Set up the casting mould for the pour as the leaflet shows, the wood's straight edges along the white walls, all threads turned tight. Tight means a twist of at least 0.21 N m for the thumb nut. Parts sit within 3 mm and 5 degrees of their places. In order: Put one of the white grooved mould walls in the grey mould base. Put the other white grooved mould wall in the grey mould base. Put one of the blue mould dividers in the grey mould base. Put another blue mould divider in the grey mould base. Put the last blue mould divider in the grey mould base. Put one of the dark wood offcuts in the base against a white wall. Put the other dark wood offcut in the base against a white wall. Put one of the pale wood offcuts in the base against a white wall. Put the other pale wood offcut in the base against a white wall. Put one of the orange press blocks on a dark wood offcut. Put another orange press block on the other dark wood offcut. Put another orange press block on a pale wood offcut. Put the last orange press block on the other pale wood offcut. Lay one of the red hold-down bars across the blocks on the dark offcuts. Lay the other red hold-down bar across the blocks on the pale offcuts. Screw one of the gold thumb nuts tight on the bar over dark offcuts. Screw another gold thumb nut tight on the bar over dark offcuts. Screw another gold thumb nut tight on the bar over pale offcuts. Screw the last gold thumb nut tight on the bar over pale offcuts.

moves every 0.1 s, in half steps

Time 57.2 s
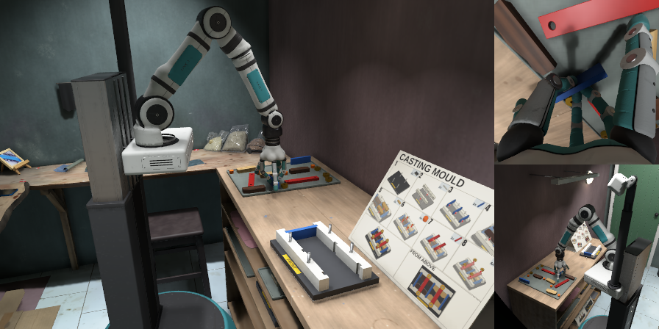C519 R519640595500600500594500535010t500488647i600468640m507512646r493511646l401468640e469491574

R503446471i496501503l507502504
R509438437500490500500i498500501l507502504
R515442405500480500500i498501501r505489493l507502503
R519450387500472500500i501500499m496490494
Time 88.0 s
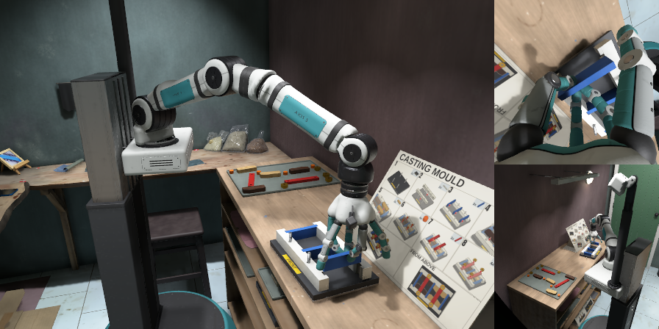C519 R553627437494599489466509594009t500487646i590471645m508510646r493510646l411471645e482527501

R495504510478500493500
R495502510487500494500
R496502508
R497502503
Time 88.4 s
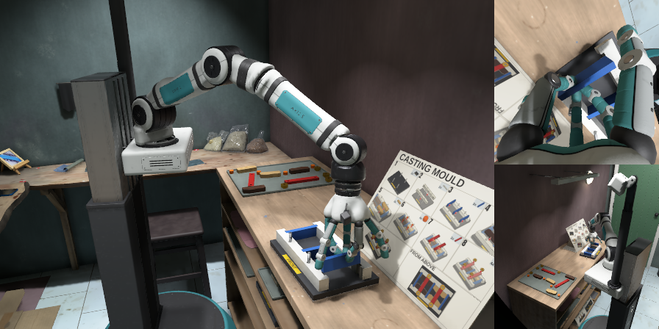C519 R553628438498598481466517593009t500487646i590471645m508510646r493510646l411471645e481520505

R499500503
R496498506
R494496508
R496496508
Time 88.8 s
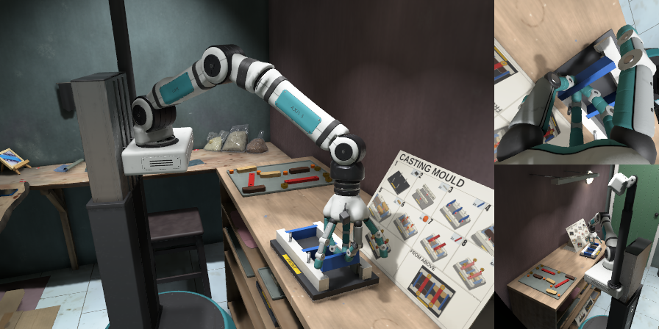C519 R552628439498598481466517593009t500487646i590471645m508510646r493510646l411471645e481519505

R498496505503500501500
R498500501510500505500
R499502496517500507500
R500506494520500508500
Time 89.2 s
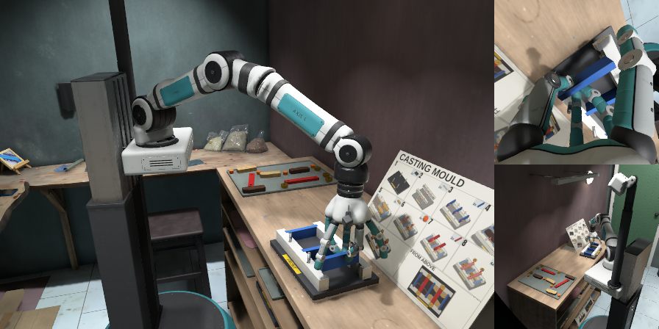C519 R552628439494599490466508594009t500487646i590471645m508510646r493510646l411471645e482523503

R500510494520500508500t500516490r499491497
R499510496514500504500
hold
hold
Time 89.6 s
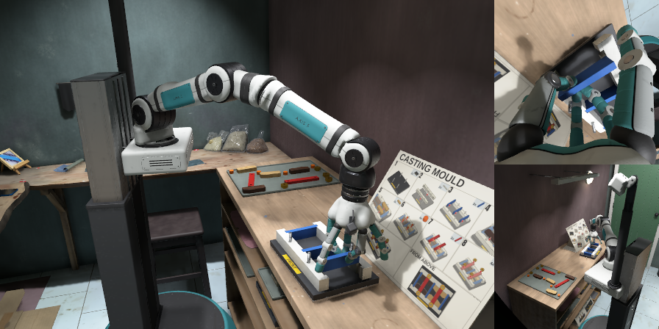C519 R553629439492600498466499594009t500488646i590471645m508510646r493510646l411471645e483531500

R497504499
R499500496
R501496496
R499490496
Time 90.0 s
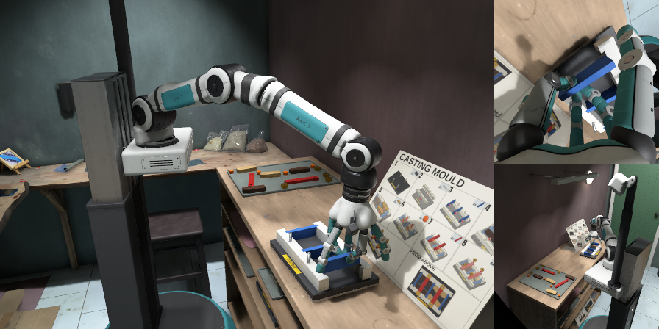C519 R553628438492600498466499594010t500487646i590471645m508510646r493510647l411471645e483532499

R499486496
R499486496m501489496r499490496
R497490499
R498494501
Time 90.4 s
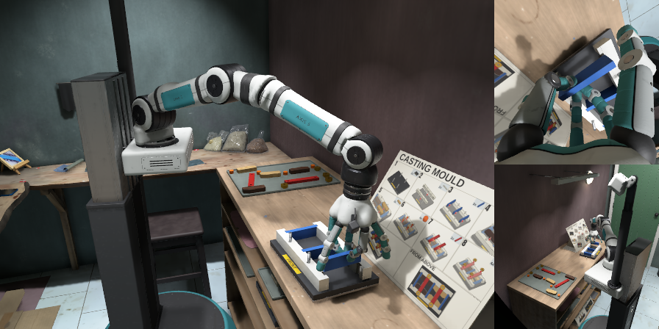C519 R553626437492600498466499594010t500487646i590471645m508510647r493510647l411471645e483532499

hold
R499498503
hold
R500502500496504499500
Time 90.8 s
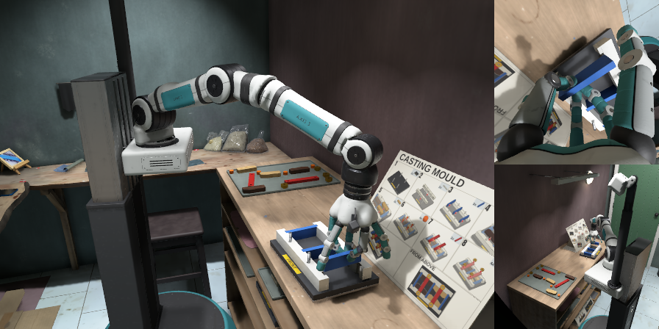C519 R553626437492600498466500594010t500487646i590471645m508510647r493510647l411471645e483532499

R499506498490506497500
R498506501485504495500
R496504506480502492500m500489495
R496504506
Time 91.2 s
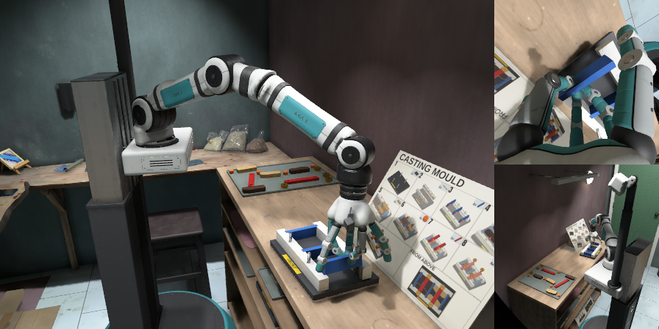C519 R553628437495599486469512594010t500487646i590471645m508510647r493510647l411471645e482526502

R497504503
R499504503
hold
R498502505
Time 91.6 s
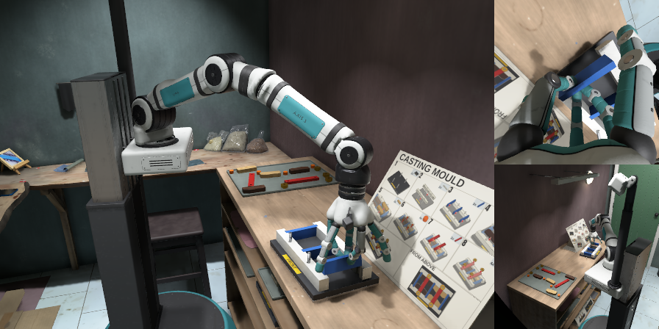C519 R553629437496599486469512594009t500488646i590471645m508510647r493510647l411471645e482525502

R496502508
R496502508
R496502506503500501500t500515491r500489495
R497500503510500503500
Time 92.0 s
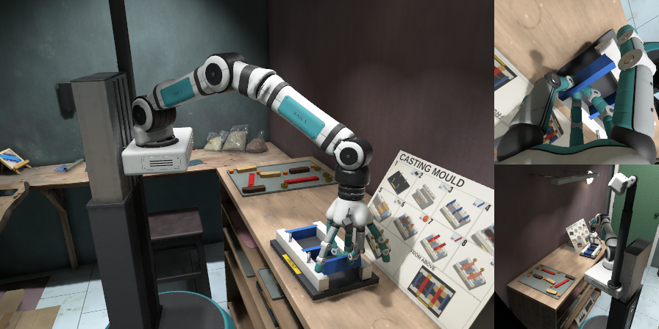C519 R553629437495599487469511594009t500487646i590471645m508510647r493510647l411471645e482525502

R499502498517500507500
R502506493522500507500
R501508491522500507500
R498502494513500506500
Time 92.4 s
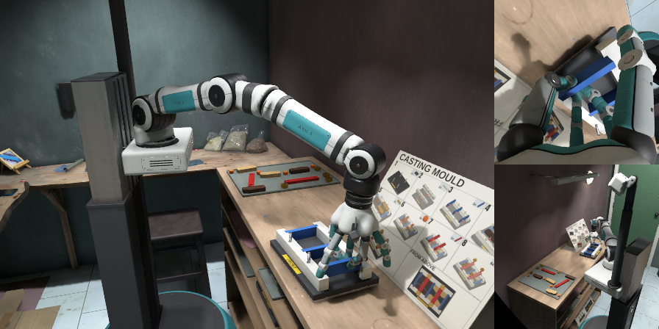C519 R553631436490599502469495595010t500488646i590471645m508510647r493510647l411471645e484538498

hold
hold
hold
hold
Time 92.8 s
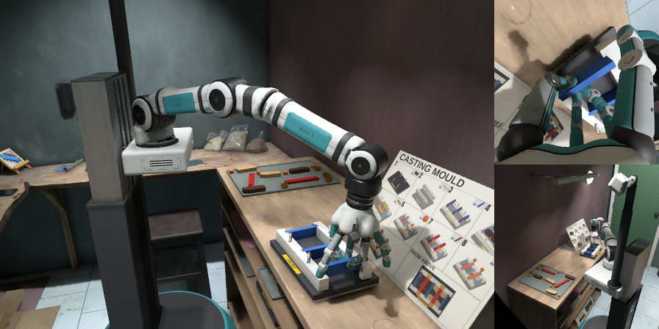C519 R553631436489599502469494595010t500487646i590471645m508510647r493510647l411471645e484541497

Rm499489494
R499508503
R499524503
R499528503
